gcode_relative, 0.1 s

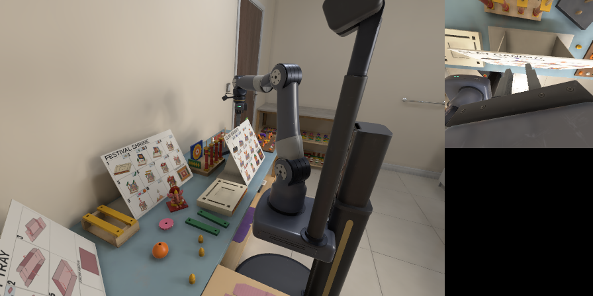R 405 -282 305, 0 0 -100, 38 -93 0, 28. Base. Camera 24 801 632, 37 -84 -39, -91 -41 3

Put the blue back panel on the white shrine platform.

M100 (base) 6.3 -0.3 -0.1
